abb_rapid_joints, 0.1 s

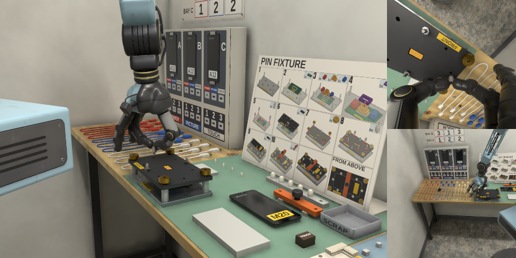R joints 0 34 10 126 -25 12 -58, 615 94 76, 17 4 -98, -1 100 4, 4, tips 0 -16 158, 30 96 176, 0 12 161, -30 94 176. Torso joints 516. Base. Camera -136 -481 350, 83 51 -23, 52 -85 0
MoveAbsJ [-0.2,34.1,10.5,125.8,-25.3,11.7,-57.7], vmax, fine, tool0;
g_MoveTo 4.0;
Set_thumb [0.0,-15.5,158.4];
Set_index [30.3,95.5,175.8];
Set_middle [0.0,11.8,160.5];
Set_ring [-30.3,94.3,176.4];
Set_torso [515.6];
Set_base [0.0,0.0,0.0];

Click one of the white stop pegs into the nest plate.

MoveAbsJ [-6.3,33.8,4.9,126.7,-26.3,9.8,-54.5], vmax, fine, tool0;
g_MoveTo 0.0;
Set_thumb [0.0,-4.0,150.9];
Set_middle [0.0,-5.8,149.0];
Set_ring [-30.3,96.3,175.4];
